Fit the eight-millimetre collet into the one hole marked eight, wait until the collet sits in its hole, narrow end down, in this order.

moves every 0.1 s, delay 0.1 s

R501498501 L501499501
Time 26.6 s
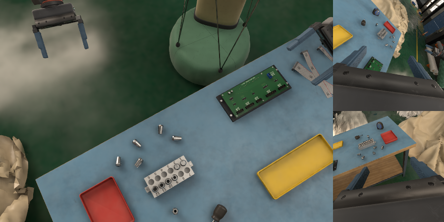C572 R427686354522547415404497473110e398717511 L591668333424540449435457563110e738700405

R505499496
R512501487501501500500
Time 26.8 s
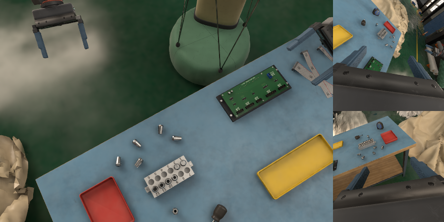C572 R428686354522547415404497473110e398717511 L591668333424540449435457563110e738699405

R521504476502503500500
R529505466503504500500
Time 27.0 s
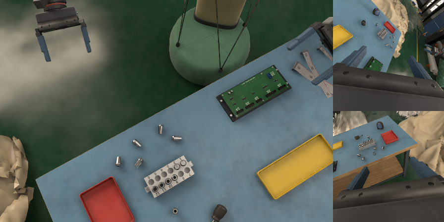C572 R432687348521548415403498475110e398719504 L591668333424540449435457563110e738699405

R534506461503504500500
R535506459503504500500
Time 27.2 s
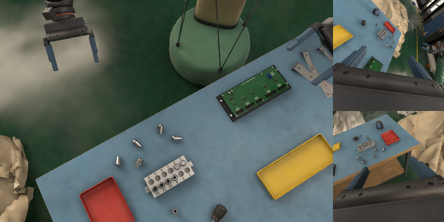C572 R437688342519550416403498477110e399720498 L591669333424540449435457563110e738700405

R535507460503504500500
R534507462503504500500
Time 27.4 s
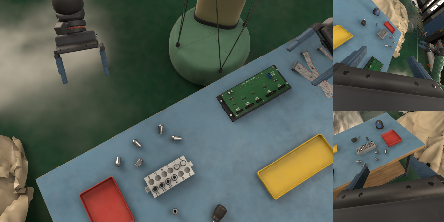C572 R445690332517552416402499480110e402724485 L591669333424540449435457563110e738700405

R535507461503504500500 L500498502
R535507460503504500500
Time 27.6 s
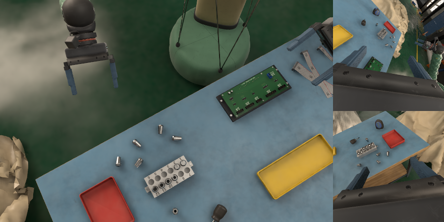C572 R452692324514554417401500483110e407727474 L591669333424540449435457563110e738699405

R533508460503504500500
R532509461503504500500e533510449
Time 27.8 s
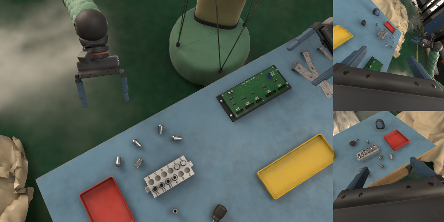C572 R459694314512556418401500486110e413730461 L591669333424540449435457563110e738699405

R532509461503504500500 L500498502
R532509461503504500500
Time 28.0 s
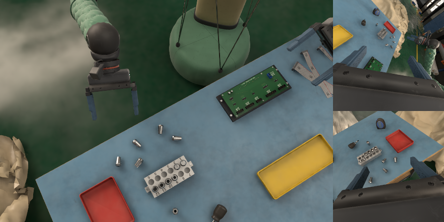C572 R468697303509559420401500489110e423732445 L591669333424540449435457563110e738699405

R532510460503504500500
R531511461503504500483
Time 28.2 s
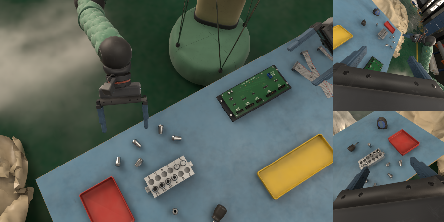C572 R474699296507560421400500492110e426732440 L592669333424540449435457563110e738699405

R531511460502505500500
R530512461502505500466
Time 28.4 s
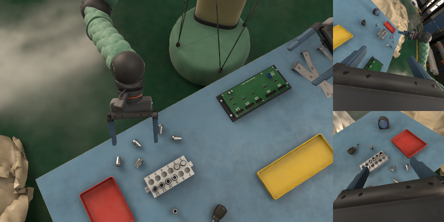C572 R482702285504563422400501496093e436732427 L591669333424540449435457563110e738699405

R530513461503504500500
R529514460503504500483
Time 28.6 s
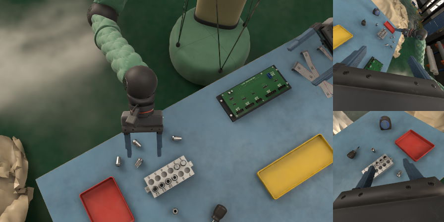C572 R489705276501565424400501499075e444731419 L592669333424540449435457563110e738699405

R528515460502505500500e529486465
R528517461502505500483e514472466
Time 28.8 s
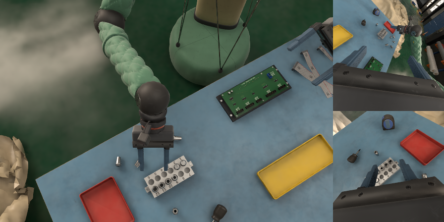C572 R495709267498566425400500502057e450728411 L592669333424540449435457563110e738699405

R526519460502504500500e505460464
R523522460503504500500e511462465
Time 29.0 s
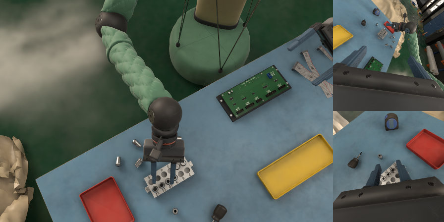C572 R500712260496567426400500505040e451724408 L592669333424540449435457563110e738699405

R518524465502504500500e515468469
R513523472e515476475
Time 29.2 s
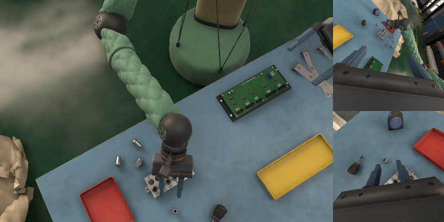C572 R506718251494569428400500508040e452716400 L591669333424540449435457563110e738699405

R506519480500501499500e509481483 L500498502
R502515487e508487488
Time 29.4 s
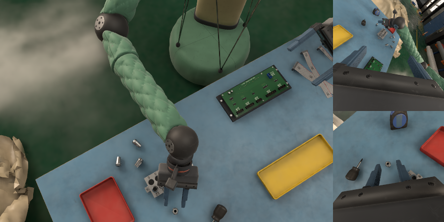C572 R508723245493569428400499510040e454711396 L592669333424540449435457563110e738699405

R498508495e506495494 L499498502
R498503499
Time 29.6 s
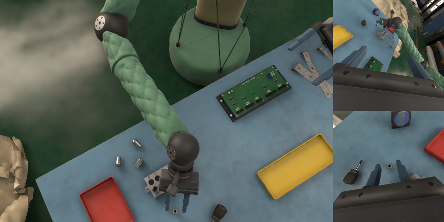C572 R508726242493569428400500510040e455708394 L592668333424540449435457563110e738699405

hold
hold
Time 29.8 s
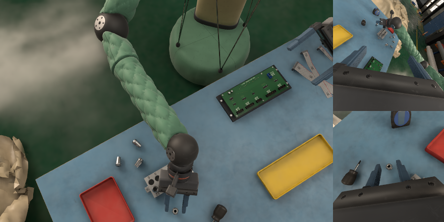C572 R508726242493569428400500510040e455708393 L592669333424540449435457563110e738699405

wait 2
R499498502
R498497503
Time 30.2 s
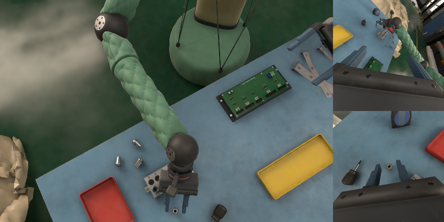C572 R508726242493569428400500510040e455708393 L592669333424540449435457563110e738699405

hold
R499497502
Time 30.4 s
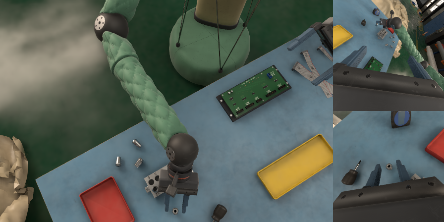C572 R508726243493569428400500510040e454708394 L591669333424540449435457563110e738699405

hold
hold
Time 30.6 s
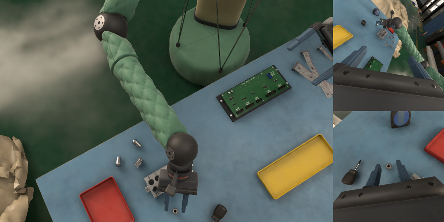C572 R508726243493569428400500510040e454708394 L592669333424540449435457563110e738699405

R500505498501500500500
R501511495
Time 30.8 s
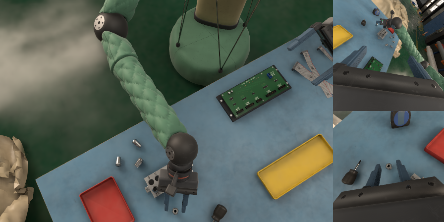C572 R508727242493570428400500510040e455708393 L592668333424540449435457563110e738699405

R501512494
R500510496500500500491
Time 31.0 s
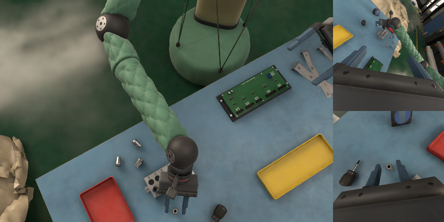C572 R508729241493570429400500510040e456708393 L592669333424540449435457563110e738699405

R500505498
R499502500
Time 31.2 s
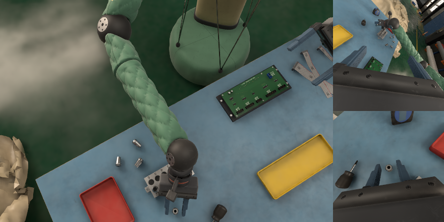C572 R508732240493570429400500510031e457708393 L591669333424540449435457563110e738699405

hold
hold
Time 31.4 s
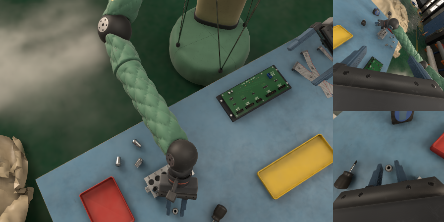C572 R508732240493570429400500510031e457708393 L592669333424540449435457563110e738699405

R500498501500500500469
hold
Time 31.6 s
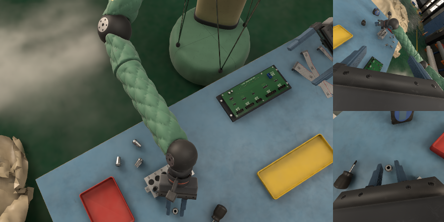C572 R508732240493570429400500510020e457708393 L592669333424540449435457563110e738699405

hold
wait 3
R500491502
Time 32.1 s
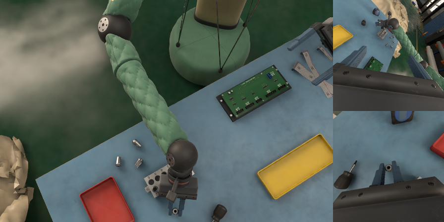C572 R508732240493570429400500510019e457708392 L592669333424540449435457563110e738699405

R500482503
R500473506500502500500
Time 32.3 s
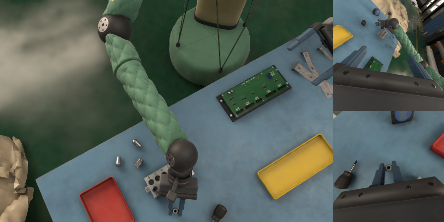C572 R508730240493570429400500510019e457707392 L592669333424540449435457563110e738699405

R500470512500505500500e495484494
R502475521500506500500e488484498
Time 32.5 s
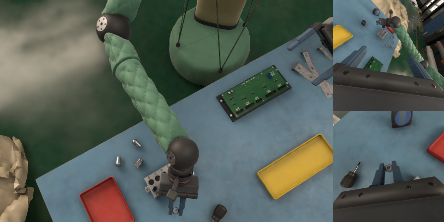C572 R509724241491570429401500512019e455704392 L592669333424540449435457563110e738699405

R503483529500506500500e488493503
R504491534500506500500e488499506
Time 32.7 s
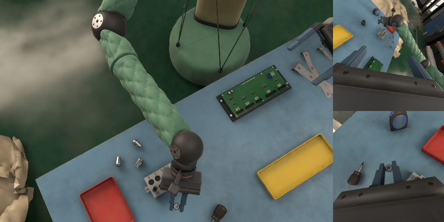C572 R509720245489570429401500516019e452703392 L592669333424540449435457563110e738699405

R504495535500506500500e485494506
R504499535500506500500e487497506
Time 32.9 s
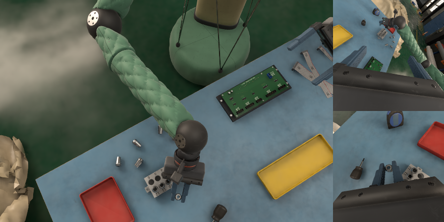C572 R510718252485569430402500520019e448702394 L592668333424540449435457563110e738699405

R504502535501507499500e491503507
R504506529501505499500e493500505
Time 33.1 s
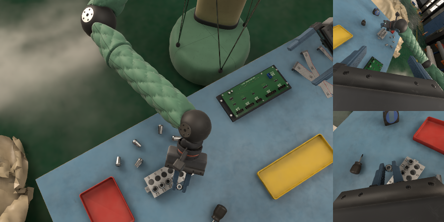C572 R511718261482569430403500525019e443702397 L591669333424540449435457563110e738700405

R502508520500504500500e493493502
R500509510e498495499
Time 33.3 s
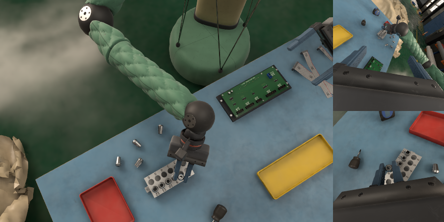C572 R512720266479570431404500529019e440700398 L592668333424540449435457563110e738699405

R500509505
R499504502
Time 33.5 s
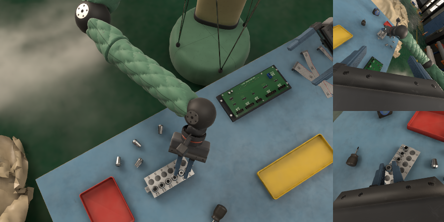C572 R513722268478570431405500530019e440700399 L592669333424540449435457563110e738699405

hold
R499498501
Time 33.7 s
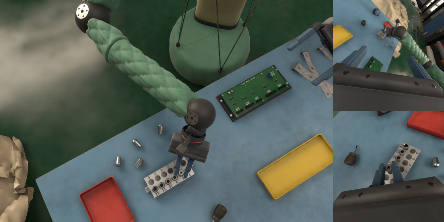C572 R513723268479570432405500530019e440700399 L591669333424540449435457563110e738699405

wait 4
R500498501
hold
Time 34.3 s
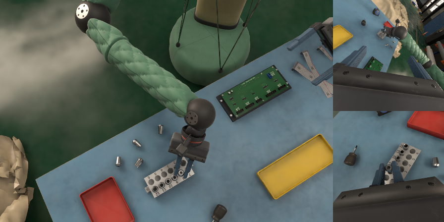C572 R513723268479570432405500530019e440700399 L592669333424540449435457563110e738699405

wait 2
R500501501
R501504502
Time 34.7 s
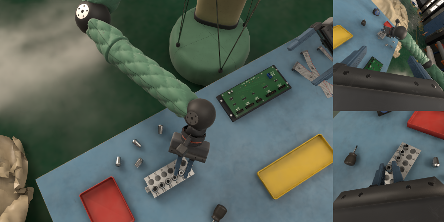C572 R513723268479570432405500530019e440700399 L592669333424540449435457563110e738699405

R500506502
R500507501
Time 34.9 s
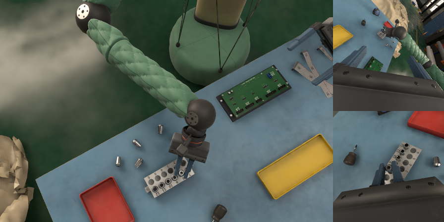C572 R513725268479570432405500530019e440701399 L592669333424540449435457563110e738699405

R499508501
R500509502
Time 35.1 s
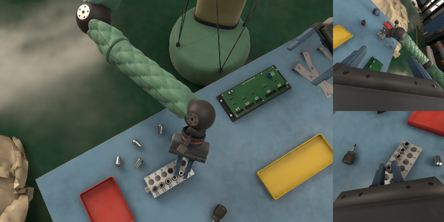C572 R513727268478570432405500530019e441702399 L592669333424540449435457563110e738699405

R500507502
R500505501
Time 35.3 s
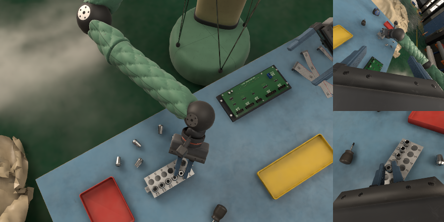C572 R513729268478570432405500530019e441703400 L592669333424540449435457563110e738699405

R499502501
R499501501
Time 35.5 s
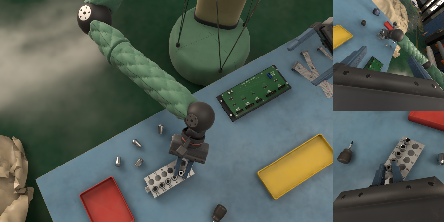C572 R513730268479570432405500530019e441703400 L592669333424540449435457563110e738699405

hold
hold
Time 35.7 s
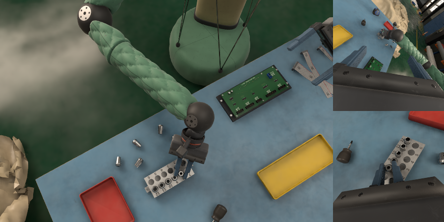C572 R513731268479570432405500530019e441704400 L592669333424540449435457563110e738699405

hold
R500498501500500500515
R500498501500500500506
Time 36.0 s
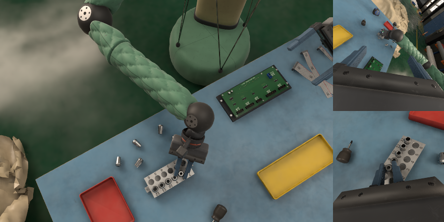C572 R513731268479570432405500530019e441704400 L592669333424540449435457563110e738699405

hold
hold
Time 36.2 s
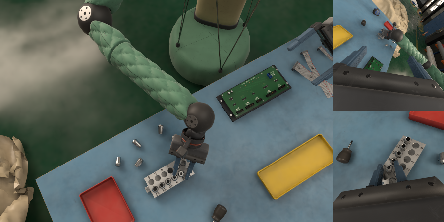C572 R513731268479570432405500530025e441704400 L592669333424540449435457563110e738699405

R499496501
R499492501
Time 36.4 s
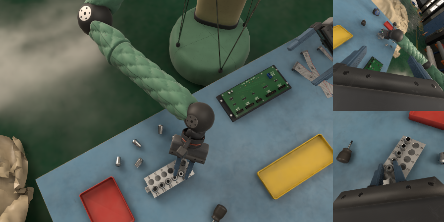C572 R513731268479570432405500530025e441704400 L592669333424540449435457563110e738699405

R499486502
R500479503
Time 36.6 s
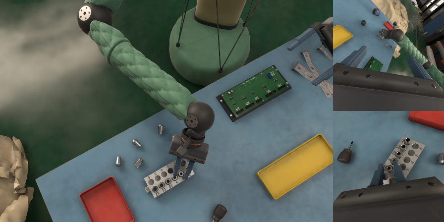C572 R513729268479570432405500530025e441703400 L592669333424540449435457563110e738699405

R501472506500500500540
R503467512500500500540
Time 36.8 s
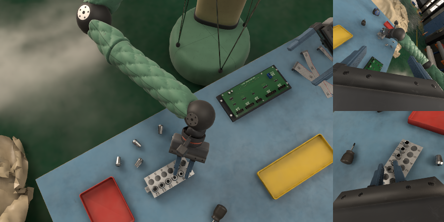C572 R513724269479570432405500530025e440700399 L592669333424540449435457563110e738699405

R505467519500500500540
R507470527500500500540
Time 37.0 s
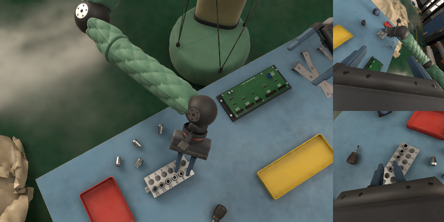C572 R514717272479570432405500530040e438698399 L592669333424540449435457563110e738699405

R507478528500500500540
R506484523500500500540
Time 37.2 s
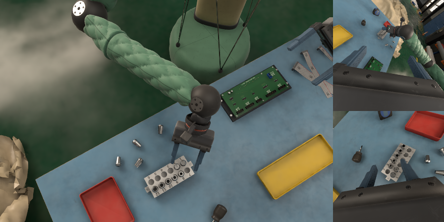C572 R515712276479570432405500530069e437698400 L592669333424540449435457563110e738699405

R504491514
R501496507
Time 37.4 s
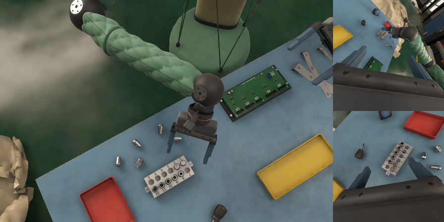C572 R517708282479570431405500530109e436697400 L592668333424540449435457563110e738699405

R500498503
hold
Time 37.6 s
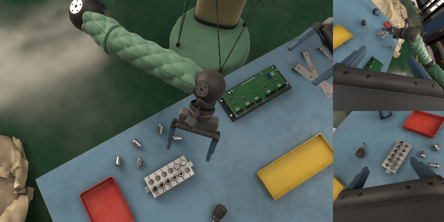C572 R518708282479570431405500530109e436697400 L592669333424540449435457563110e738699405

hold
hold
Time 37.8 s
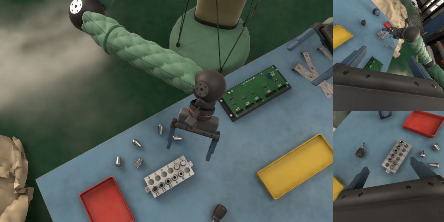C572 R518708282479570432405500530109e436697400 L591669333424540449435457563110e738699405

hold
hold
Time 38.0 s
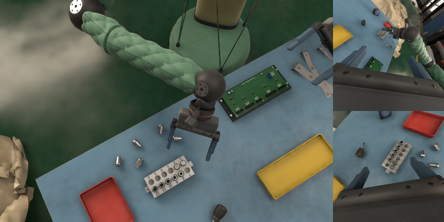C572 R518708283479570432405500530109e436697400 L591669333424540449435457563110e738699405

hold
hold
